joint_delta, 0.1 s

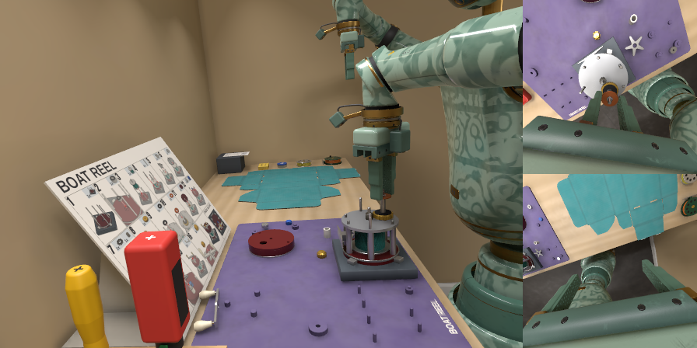R joints 143 52 -97 112 -104 133 -166, 391 -238 371, 0 0 -100, 0 -100 0, 110. L joints 115 68 -102 136 127 -105 62, 363 265 154, 1 0 -100, -63 -78 0, 28. Torso joints 267. Base. Camera 446 907 358, 21 -95 -24, -98 -19 -10

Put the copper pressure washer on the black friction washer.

L496500500499495503498490 B500500500
